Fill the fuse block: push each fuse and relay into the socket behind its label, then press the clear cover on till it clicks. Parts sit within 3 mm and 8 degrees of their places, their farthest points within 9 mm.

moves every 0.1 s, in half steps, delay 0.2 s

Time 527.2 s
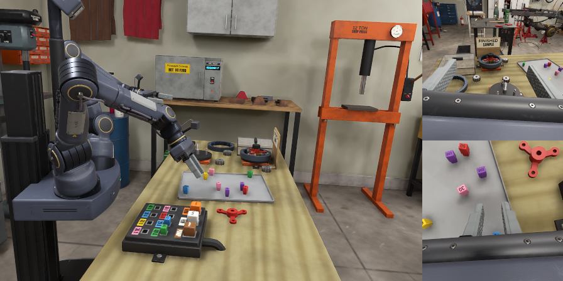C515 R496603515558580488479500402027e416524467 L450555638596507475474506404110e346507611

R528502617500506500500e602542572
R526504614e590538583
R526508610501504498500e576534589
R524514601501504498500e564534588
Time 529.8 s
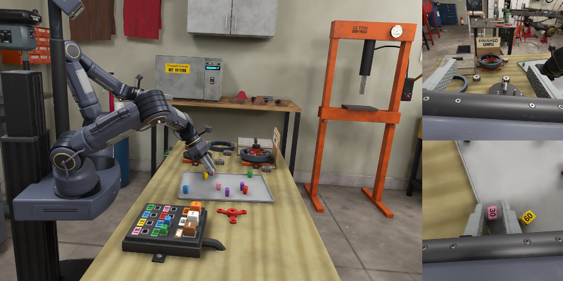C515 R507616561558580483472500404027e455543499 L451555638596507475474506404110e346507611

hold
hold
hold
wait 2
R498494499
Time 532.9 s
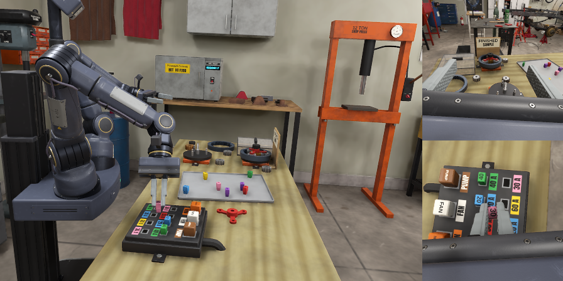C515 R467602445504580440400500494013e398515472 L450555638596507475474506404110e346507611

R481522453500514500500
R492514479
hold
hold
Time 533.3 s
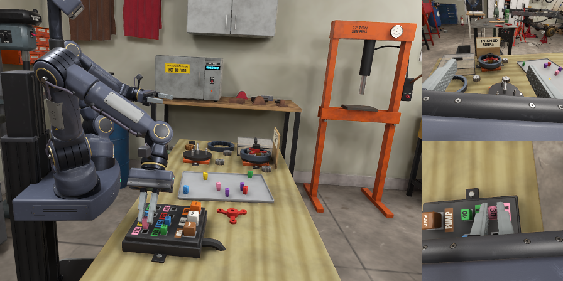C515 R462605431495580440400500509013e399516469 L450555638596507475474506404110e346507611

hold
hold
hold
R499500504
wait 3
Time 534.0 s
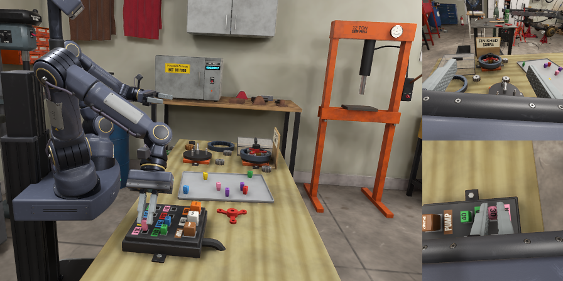C515 R462606431495580440400500508013e399517469 L450555638596507475474506404110e346507611

R499500502
R499504502
R499510502
R498516501
R498516501
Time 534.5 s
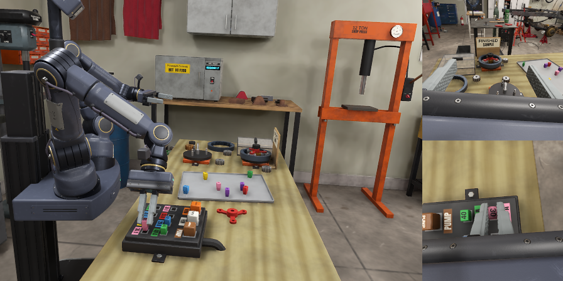C515 R462606432495580440400500508013e399517469 L450555638596507475474506404110e346507611

R499516502
R499518502
R499522502502500501500
hold
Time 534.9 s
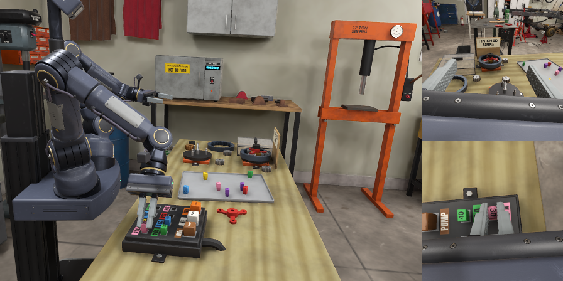C515 R462609431495579439400500509013e400518468 L450555638596507475474506404110e346507611

R499516502
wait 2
R499506502
R499498502
R499496502
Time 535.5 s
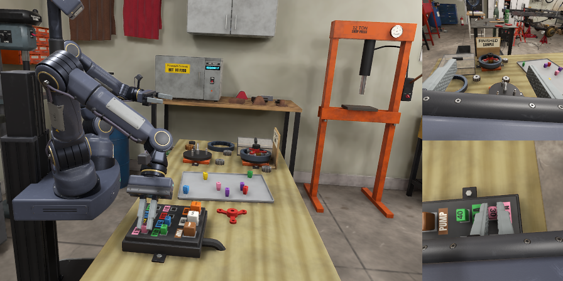C515 R462609431495579439400500508013e401518467 L450555638596507475474506404110e346507611

hold
hold
R499496502500500500514
hold
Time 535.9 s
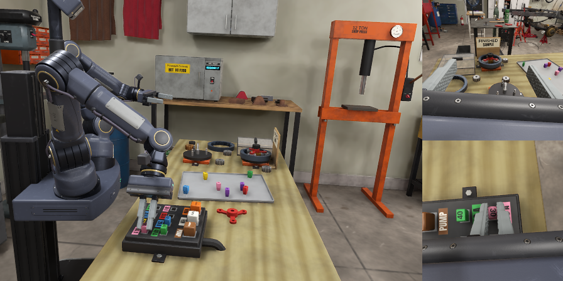C515 R462610431495580440400500509013e400518468 L450555638596507475474506404110e346507611

hold
hold
hold
hold
R499488502
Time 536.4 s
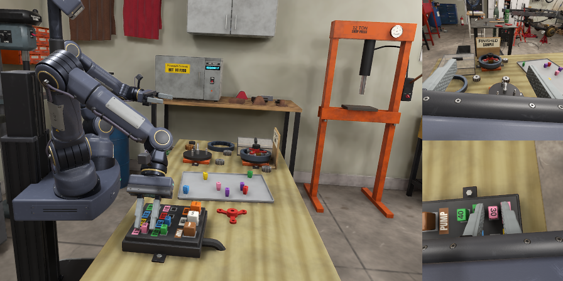C515 R462609432495580440400500508027e401518468 L450555638596507475474506404110e346507611

R501468504
R507456525500498500500
R517458561500494500500
R528472594500490500500e508498507
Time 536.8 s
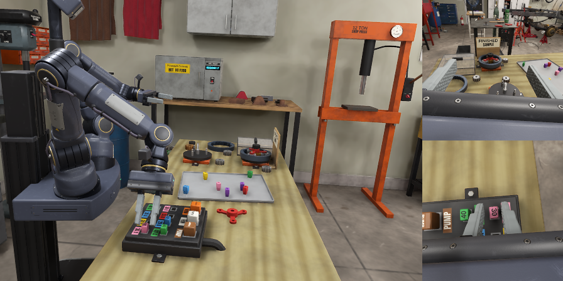C515 R462605432495580440400500509027e400517469 L450555638596507475474506404110e346507611

R533486608500488500500
R534496608500490500500
R536500611502488501500
R536504611502488501500
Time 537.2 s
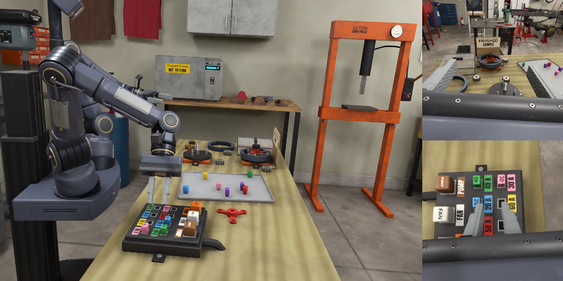C515 R467600448498580440400500502027e401516471 L450555638596507475474506404110e346507611

R535506613502488501500
R536504611501488498500e573530501
R535504613501488498500e579534509
R535504613500488500500
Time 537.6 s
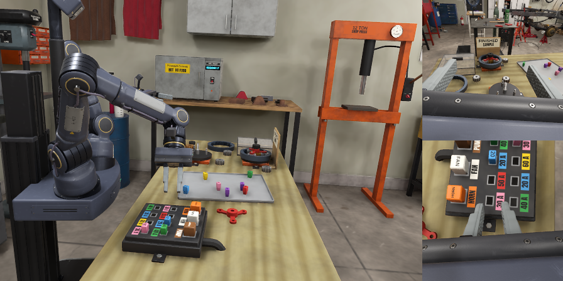C515 R476601474504580440400500493027e412520471 L450555638596507475474506404110e346507611

R534504610502488501500
R535504613502488501500
R534504610502488501500
R535504613500488500500e577536558
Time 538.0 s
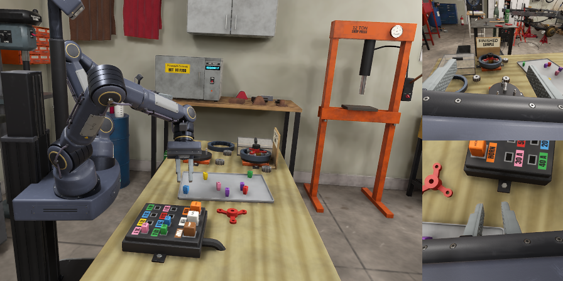C515 R483602497509580441401500484027e428526475 L451555638596507475474506404110e346507611

R534504610500488500500e568534566
R534506610500488500500e553520582
R534504610501488498500e543516588
R534508610502488499500e541522587
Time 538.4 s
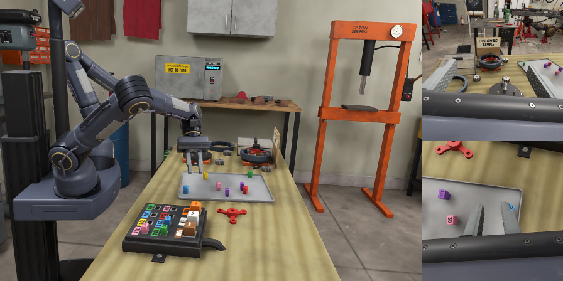C515 R491603520514580442403499476027e444533487 L451556638596507475474506404110e346507611

R534514604502488501500e531520591
R526522587500490500500e524518580
R517524561501494498500e517518555
R509522532501496498500
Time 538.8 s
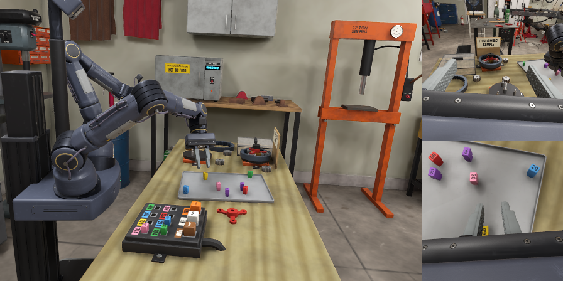C515 R498606542518581444405499469027e452537506 L451556638596507475474506404110e346507611

R503512509
hold
hold
hold
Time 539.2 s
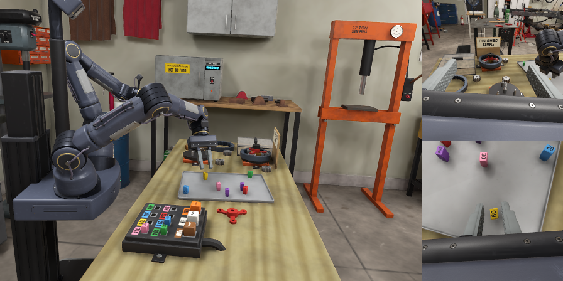C515 R500609548520580444406500466027e455540514 L451556639596507475474506404110e346507611

hold
hold
R497498497
hold
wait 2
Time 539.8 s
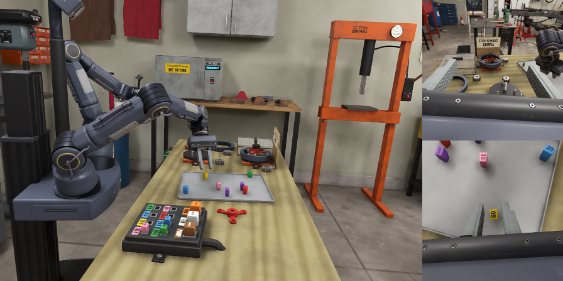C515 R500609548520581444406500466027e454540513 L451555639596507475474506404110e346507611

R498510499502498501500
R498522499502494501500
R498530499
R498528499
R500520500
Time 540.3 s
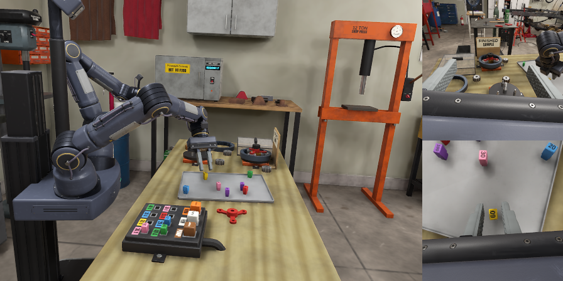C515 R500611548521581445407500464027e455540513 L451555639596507475474506404110e346507611

R500512500
R498506499
hold
hold
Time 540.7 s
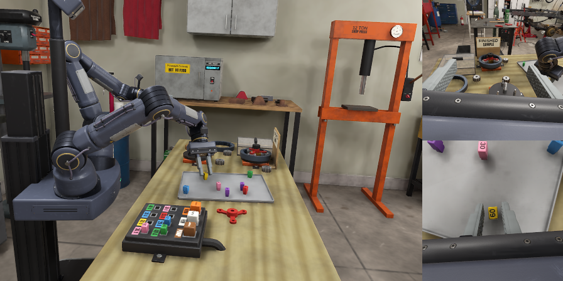C515 R500616548521581445407500464027e456542513 L451555639596507475474506404110e346507611

hold
R498498499500500500473
hold
hold
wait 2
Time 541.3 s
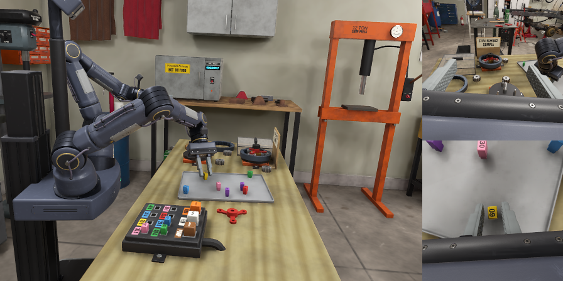C515 R500616548521581445407500464022e456542513 L451555639596507475474506404110e346507611

hold
R499488498
R499470498
R494454484
R483448458500504500500
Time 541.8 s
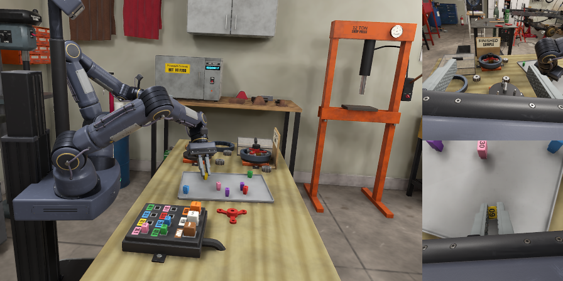C515 R500616548521581445407500464013e456542513 L451556639596507475474506404110e346507611

R474454427500508500500
R465468406500512500500
R462480395500514500500e456468422
R462490395500514500500e455472426
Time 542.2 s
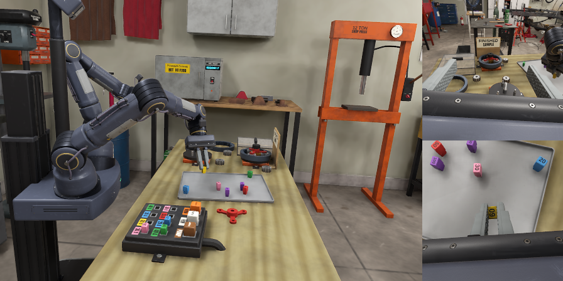C515 R497607540520581445406500466013e451535506 L451555639596507475474506404110e346507611

R462492395498514499500e450472431
R461494394498514499500
R462494397499514502500
R462494395500514500500
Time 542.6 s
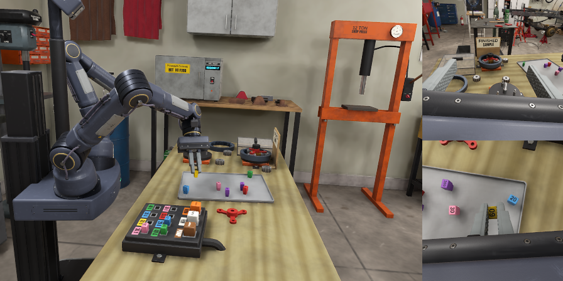C515 R491604522516581443403500474013e441528491 L451555638596507475474506404110e346507611

R461494392500514500500
R461494394500514500500
R460494396500514500500
R463494399500512500500e433478474
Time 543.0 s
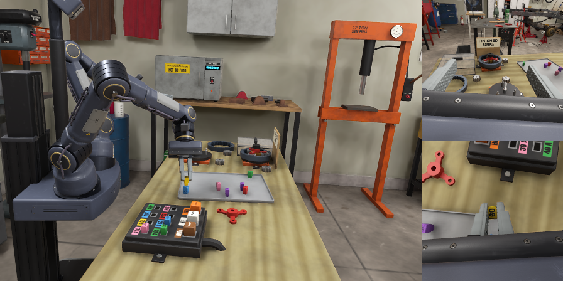C515 R482603497509581442401500484013e427522481 L451555638596507475474506404110e346507611

R462494395500512500500
R462494395500514500500
R461494394498514499500
R462496397498512499500
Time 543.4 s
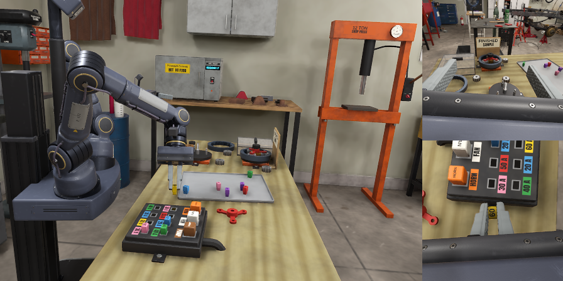C515 R475602476504581442400500493013e413517475 L451555638596507475474506404110e346507611

R463500401500512500500
R464504404500512500500
R471512422498510499500
R481520444498508499500
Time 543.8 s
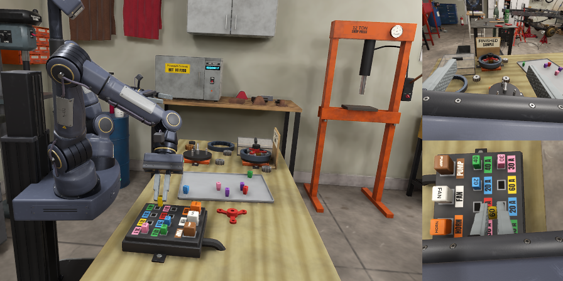C515 R467602455498581441400500503013e403514475 L450555638596507475474506404110e346507611

R490518472
hold
hold
hold
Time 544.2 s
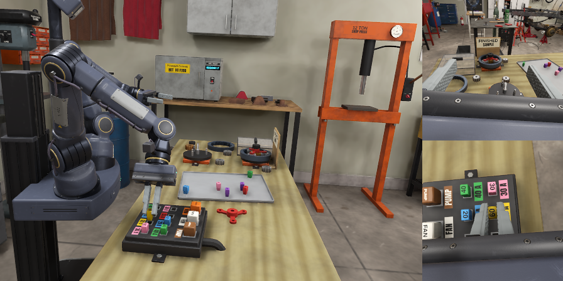C515 R463605442495581441400500509013e401514474 L450555638596507475474506404110e346507611

hold
hold
R501500502
hold
hold
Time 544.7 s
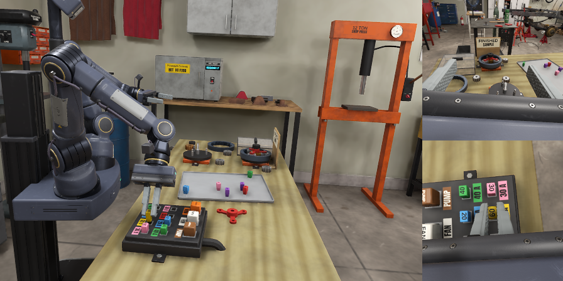C515 R463606442495581441400500509013e401514474 L450555638596507475474506404110e346507611

R499498502
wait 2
R498502501
R498506501
R498510501
R498514501
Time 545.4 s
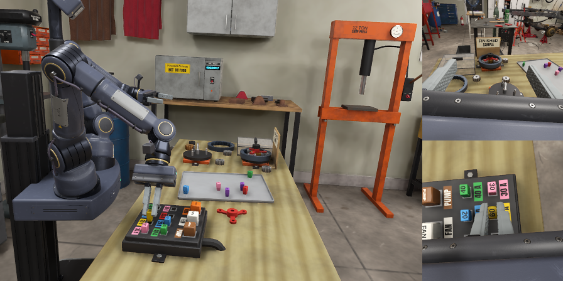C515 R463606443495581441400500509013e401514474 L450555638596507475474506404110e346507611

R498516501
R498516499
R499518502502500501500
R499520502
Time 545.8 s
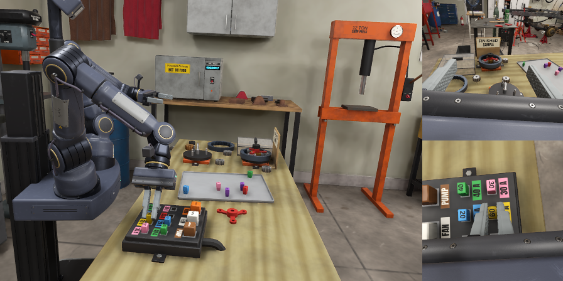C515 R463608443495580441400500509013e403515473 L450555638596507475474506404110e346507611

hold
hold
hold
R498506501
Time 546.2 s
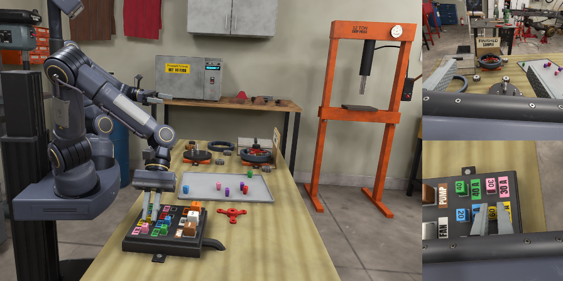C515 R463610442495580440400500509013e404515473 L450555638596507475474506404110e346507611

R498498501
R498496501
hold
hold
R499496502500500500512
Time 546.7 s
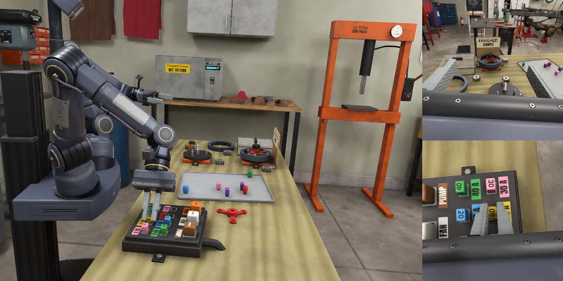C515 R463610442495581441400500508013e403515473 L451555638596507475474506404110e346507611

hold
hold
hold
hold
hold
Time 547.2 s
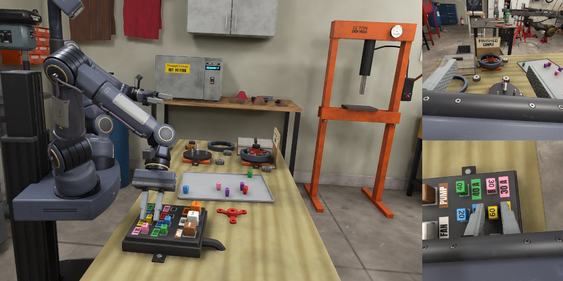C515 R463609443495581441400500508025e403515473 L450555638596507475474506404110e346507611

R498490501
R499472502
R514458517500494500500
R540458541500482500500
R563470563502472501500e514506496
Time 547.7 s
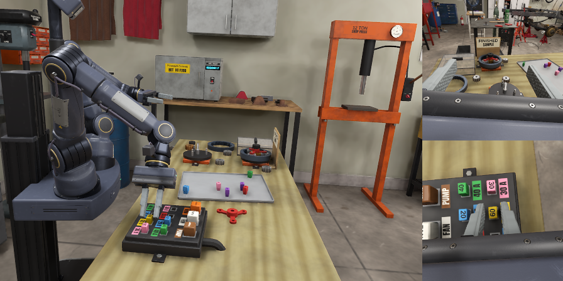C515 R463606443495581441400500508025e402514474 L450555638596507475474506404110e346507611

R574484574502466501500
R580494580504462501500
R584500583504462499500
R580504580502464499500
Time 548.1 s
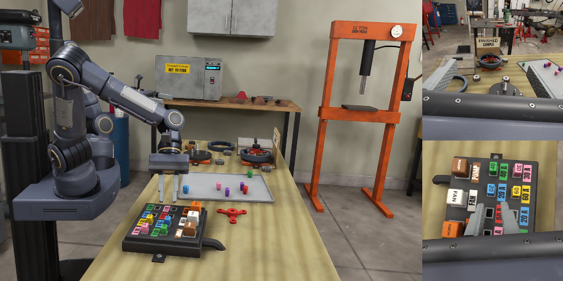C515 R476601456507582442401500488025e404515474 L450555638596507475474506404110e346507611

R580504580502462499500
R580504582502462501500
R578504580502462501500
R578504582502462501500e560534501
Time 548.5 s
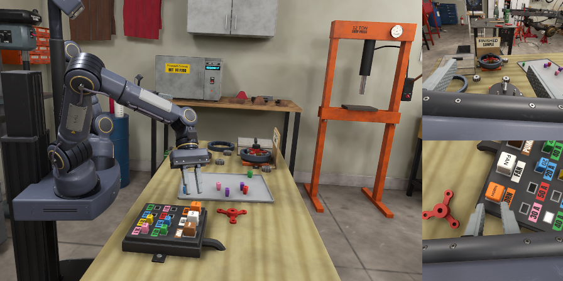C515 R493601472521583448407500462025e415519473 L451555638596507475474506404110e346507611

R578504582504462501500
R576504581504464501500
R578504582502462501500
R579504584502462501500
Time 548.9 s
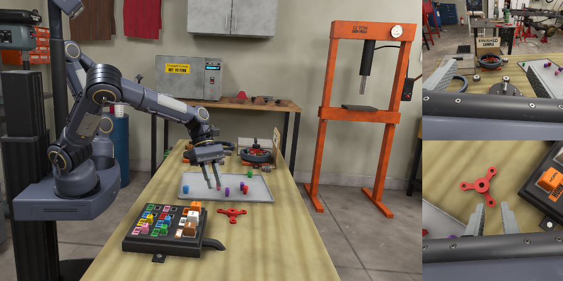C515 R509603489532584457421499439025e427526474 L451555638596507475474506404110e346507611

R576506581502462501500
R575510583502462501500
R571514577502464501500
R558520563502472501500
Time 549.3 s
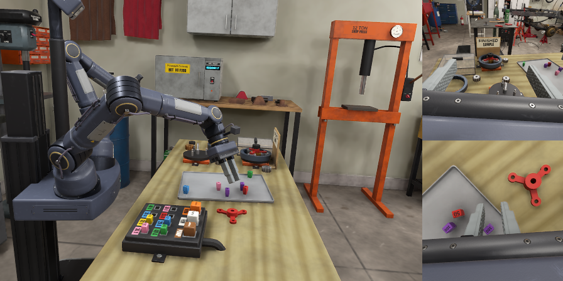C515 R526604506542585468440499420025e439533479 L451555638596507475474506404110e346507611

R536524540500482500500
R518520522501490498500
R506508508
hold
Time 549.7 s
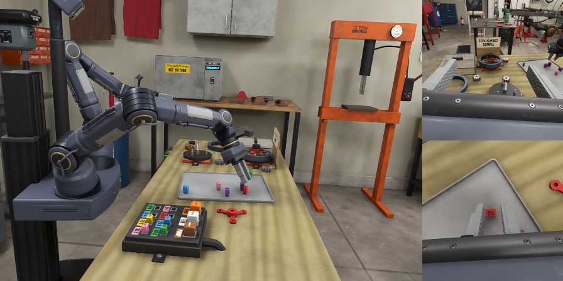C515 R536609517545586476455499411025e449541484 L451555638596507475474506404110e346507611

hold
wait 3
R496498499
hold
hold
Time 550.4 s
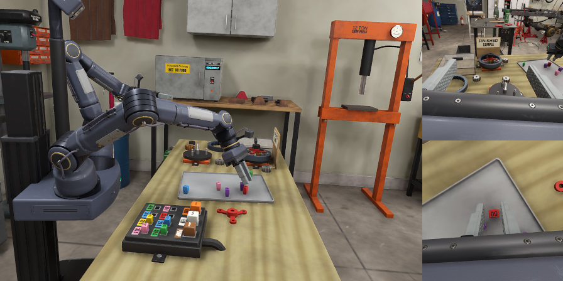C515 R537610518547585477455500410025e449542484 L451555638596507475474506404110e346507611

hold
R500510500
R500522500500498500500
R498528499
R498526499
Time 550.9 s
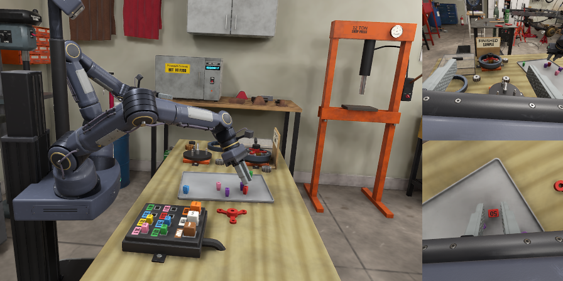C515 R537610518547585477455500410025e449542484 L450555638596507475474506404110e346507611

R498520499
R498514499
hold
hold
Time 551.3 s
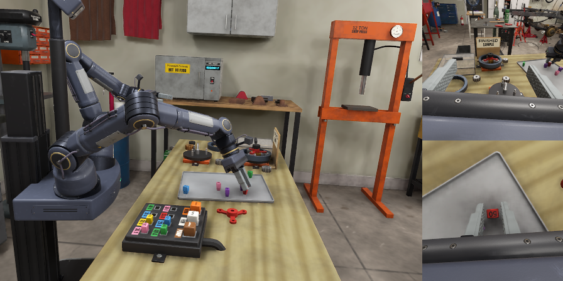C515 R537616518547585477456500410025e450544484 L451555638596507475474506404110e346507611

hold
R498498499500500500475
hold
hold
hold
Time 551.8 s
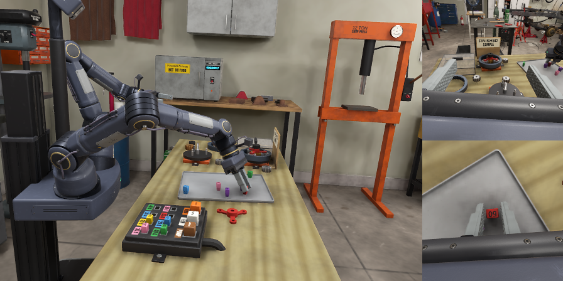C515 R537617518547586477456500410024e451544484 L451555638596507475474506404110e346507611

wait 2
R499488502
R498468501
R487448488500498500500e480482484
R465442464500494500500
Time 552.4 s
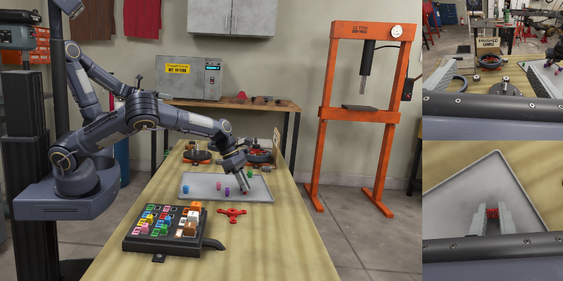C515 R537616518546586477456500410017e451544484 L451555638596507475474506404110e346507611

R445446440500492500500
R432456428500490500500
R424470419499488502500
R423478416499486502500
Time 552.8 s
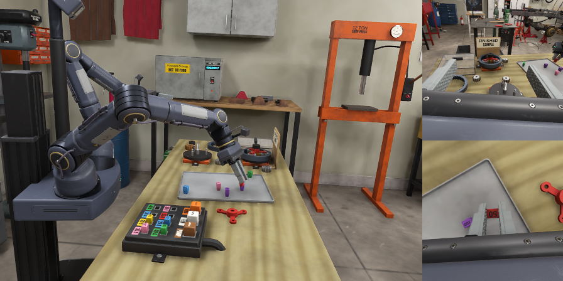C515 R531606511548585479459500409017e442537478 L451555638596507475474506404110e346507611

R423482416500486500500
R423482421500486500500
R422482418500488500500
R422480418500488500500
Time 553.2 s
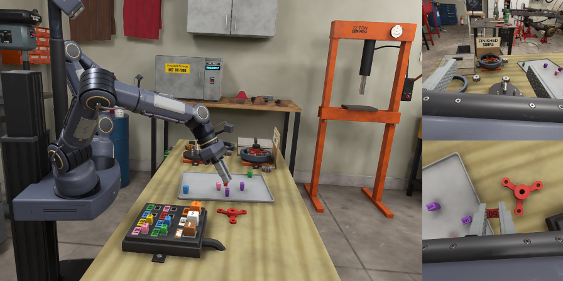C515 R516600495549585483468500405017e422527467 L451555638596507475474506404110e346507611

R424482419500486500500
R424484419499486502500
R425488421499488502500
R429494424499488502500
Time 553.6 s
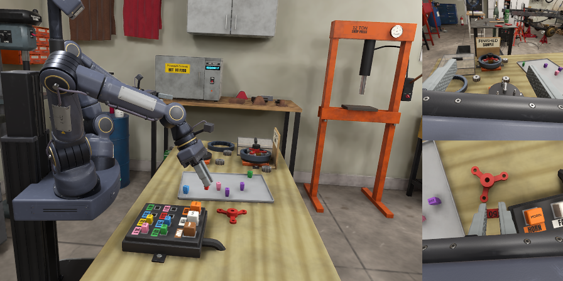C515 R502597480551585487476500403017e400518468 L450555638596507475474506404110e346507611

R433504430500488500500
R438524434500488500500
R446544442500490500500e476508482
R463550462500492500500e478526448
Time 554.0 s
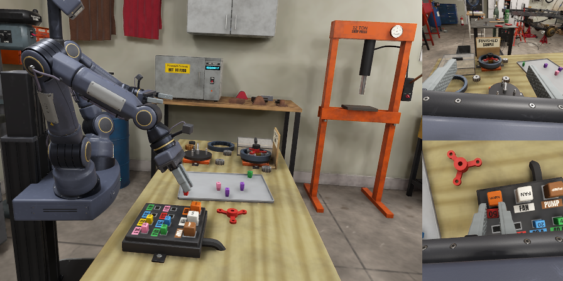C515 R486596463551585493486500401017e387510478 L450555638596507475474506404110e346507611

R479544479e484528447
R495524496
hold
R499498502499500502500
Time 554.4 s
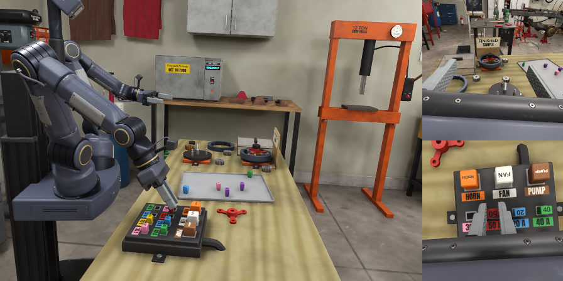C515 R478605454552585496491500400017e383513472 L450555638596507475474506404110e346507611

hold
hold
R498502499
R498506499e495508488
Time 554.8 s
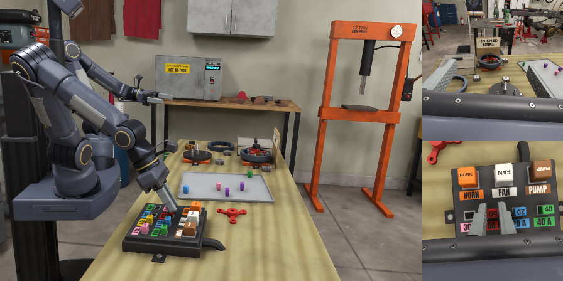C515 R478606454551586495491500400017e383514471 L450555638596507475474506404110e346507611

R498512501e495512482
R498516501
R499516502
R500516500
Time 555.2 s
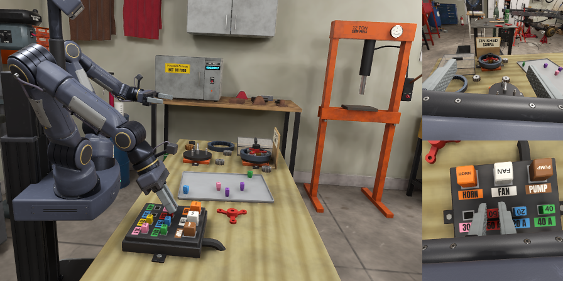C515 R478607454551586495491500400017e382515469 L450555638596507475474506404110e346507611

R498518499
R498520499
hold
R498516499
